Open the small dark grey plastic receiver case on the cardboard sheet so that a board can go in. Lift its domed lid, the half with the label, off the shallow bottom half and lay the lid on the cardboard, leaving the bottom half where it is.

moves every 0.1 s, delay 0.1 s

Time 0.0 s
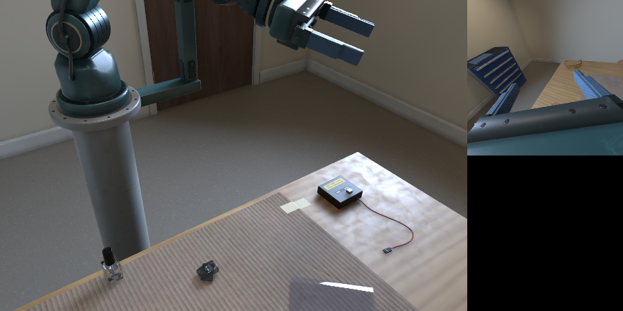C536 R550545390589526463461502408110

hold
R499503496500501501500
R497508490501502502500
R494515480502505503500
R490523471502508504500
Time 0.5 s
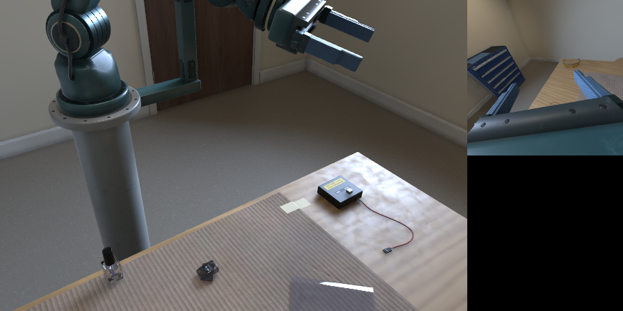C536 R549547387588528461459502409110

R486530464502509505500
R482534461503510506500
R479535462504511506500
R476537462505511507493
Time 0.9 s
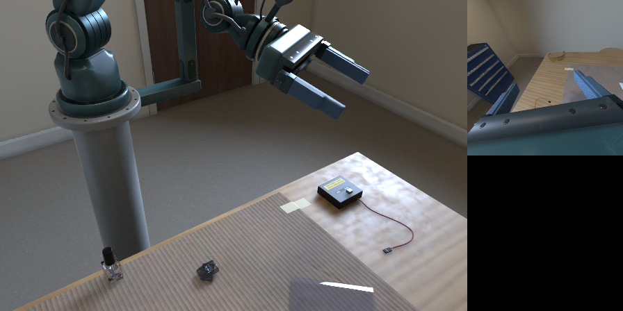C536 R543559372580535451447502415110

R474537465505511507500
R472538467505511507481
R470538471505510507500
R468539474506510507471
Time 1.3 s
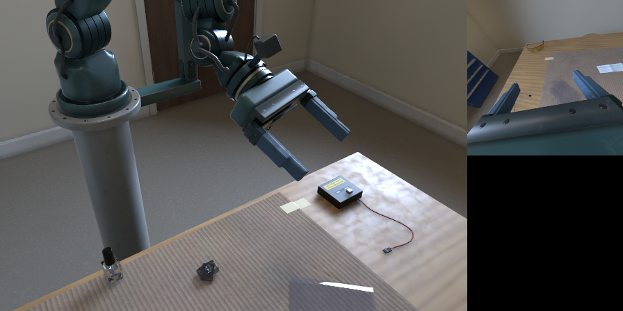C536 R532575358568546443434502425096

R467540478506510507500
R465541481506510506486
R463541485507509507500
R462542489508509507494
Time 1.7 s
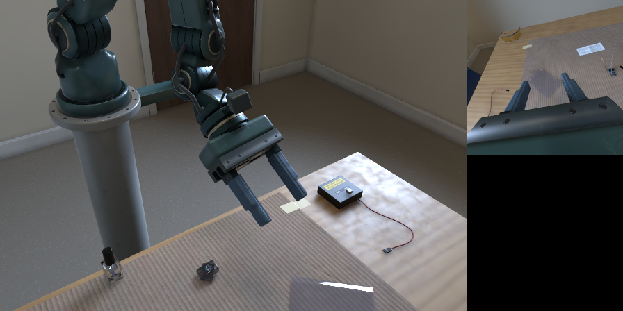C536 R516594349553559439423502436064

R462542494508509507500
R463542499508508507500
R466539503508507507500
R470535507508505507500
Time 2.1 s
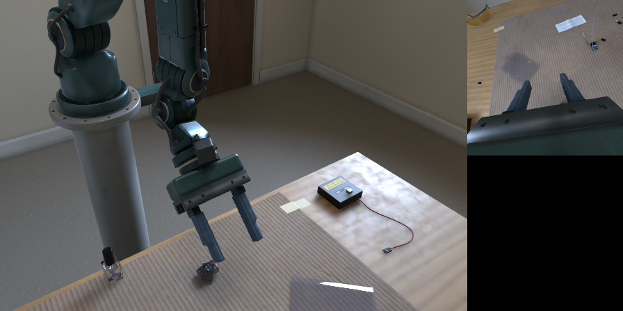C536 R503609347541569441417501444058

R477527508506503505500
R485518507504502504500
R492510505
R497504503501501501500
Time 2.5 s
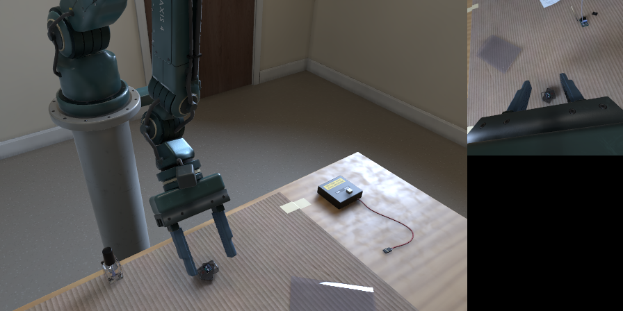C536 R494619350534576445415500448058

hold
hold
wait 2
R500505502500499500497
R499510505500498500500
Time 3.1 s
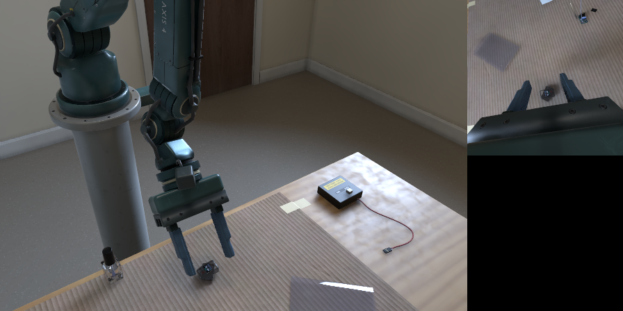C536 R494620351533576445414500448058

R498513507500497500500
R498514507500497500497
R498513506
R499510504500499500497
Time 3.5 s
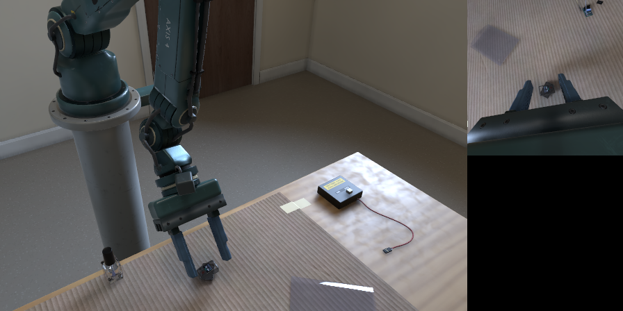C536 R493625353535576446416500445052

R500507503
R500505501500500500497
R500503501
hold
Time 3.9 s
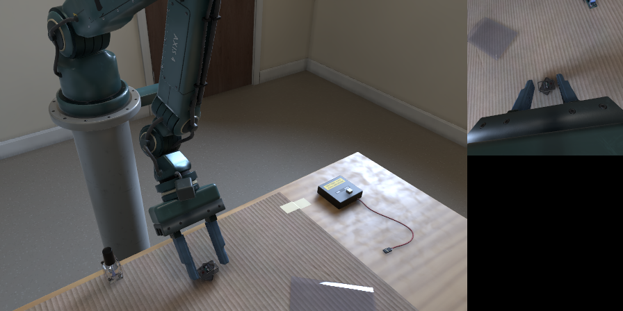C536 R493628354535576446417500445046

hold
R500500500500500500497
hold
R500500500500500500497
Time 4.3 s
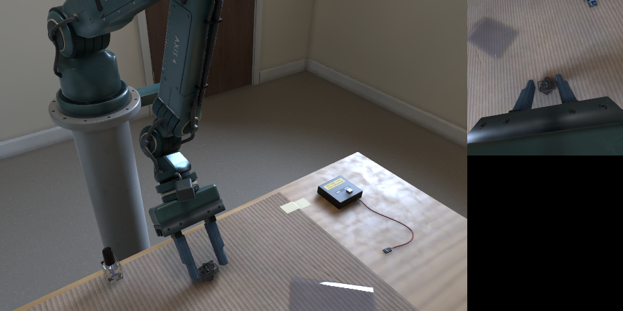C536 R493628355535576446417500445043

hold
R500500500500500500497
hold
R500500500500500500497
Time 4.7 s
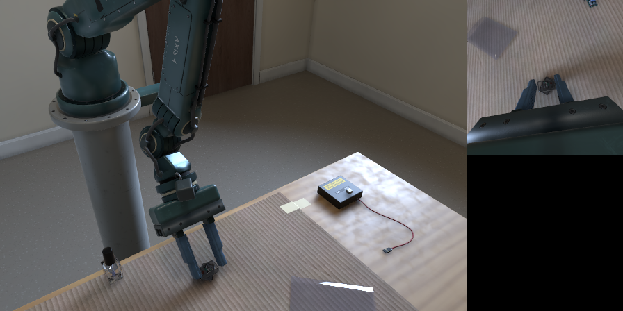C536 R493628355536576446417500445037

hold
R500500500500500500497
hold
R500499500500500500497
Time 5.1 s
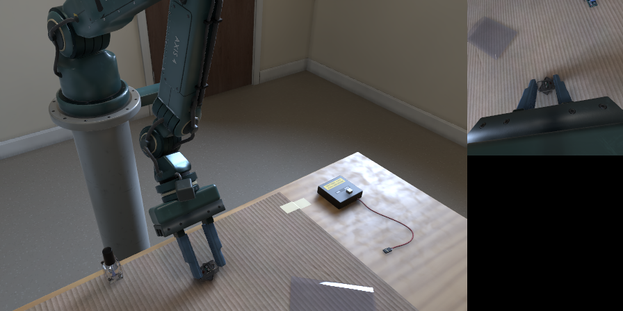C536 R493628355536576446417500445033

R500496499
R501493498
R504489495
R507487491
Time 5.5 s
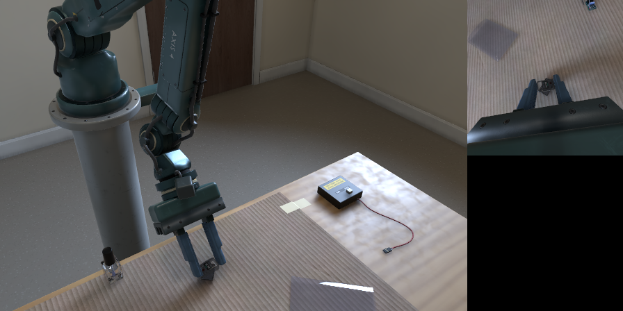C536 R493626354535576446417500445033

R511490483
R515496477
R516503477
R513509481
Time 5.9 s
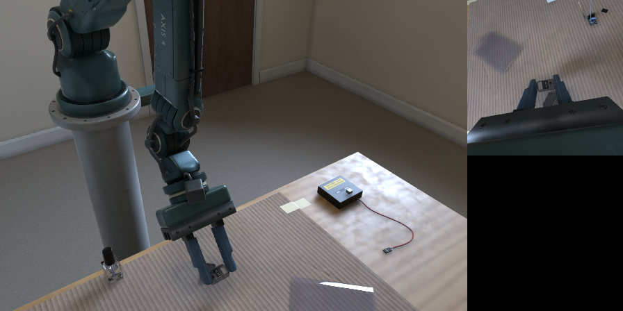C536 R498623347535576446417500445033

R508512488
R504511494
R501507498
hold
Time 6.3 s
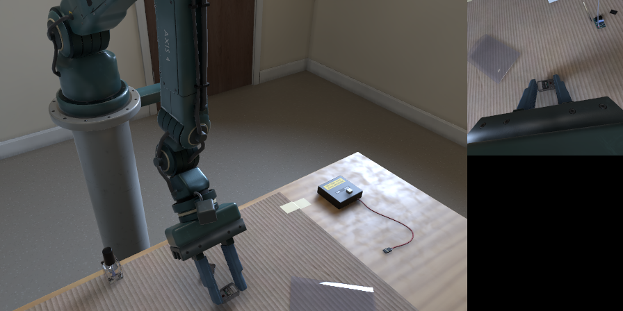C536 R501628342536576446417500445033

hold
hold
R500502501
R500504500
R500504500
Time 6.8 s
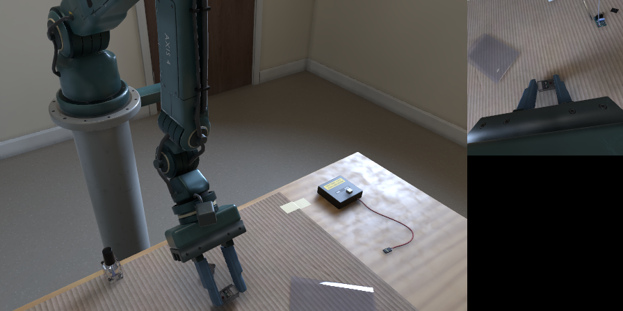C536 R501629342536576446417500445033

R500503500500500500513
hold
hold
hold
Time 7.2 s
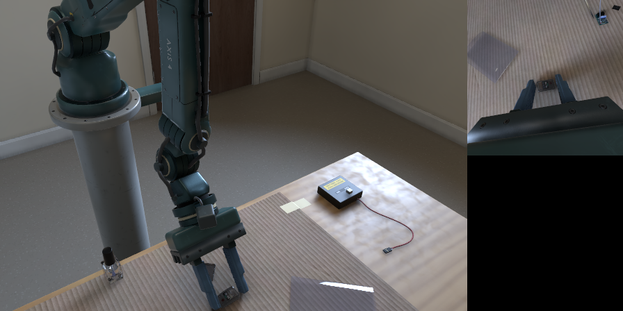C536 R501630342536576446417500445046

R500498500
R500492500
R500484500500500500510
R499471502
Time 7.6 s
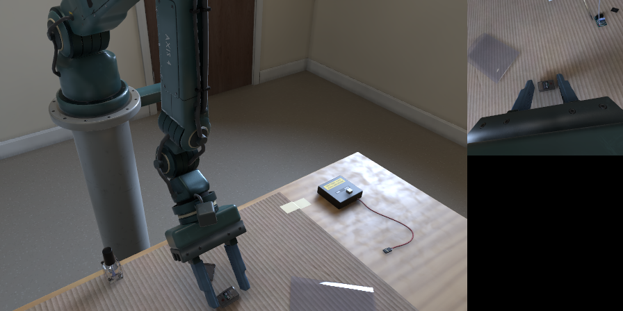C536 R501627342536576446417500445055

R497461504501500500521
R495454507
R494454508500500500504
R495463508
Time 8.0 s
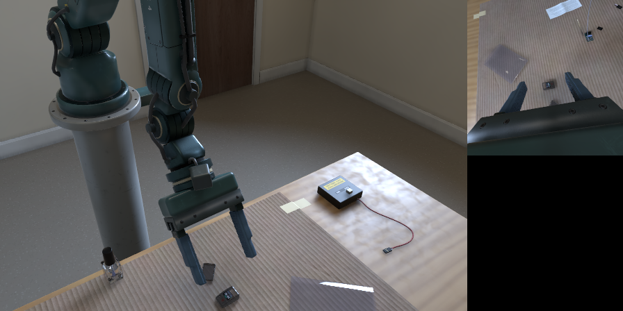C536 R499609345536577447417500445080

R496475506
R498488503
hold
hold
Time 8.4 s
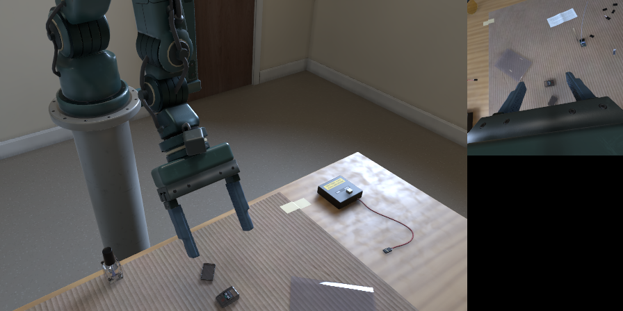C536 R498602346536577447417500445080

R500500500
hold
hold
hold
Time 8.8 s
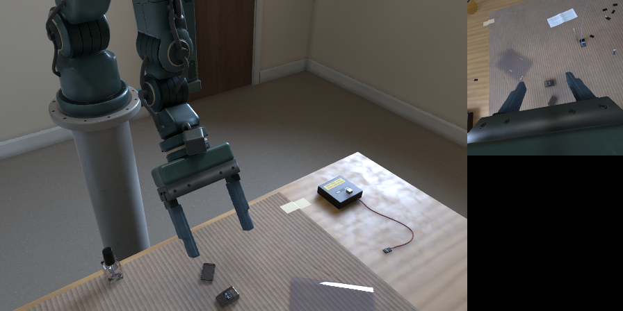C536 R498602346536577446417500445080

hold
hold
hold
hold
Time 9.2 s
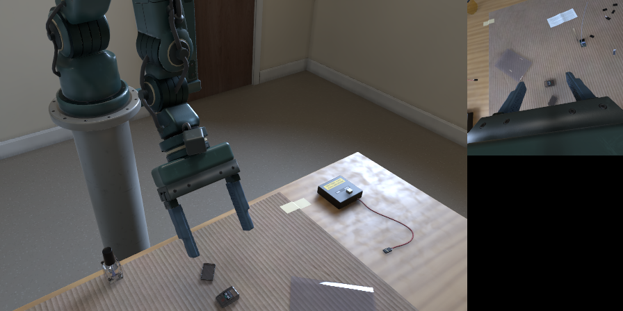C536 R498602346536577446417500445080

done
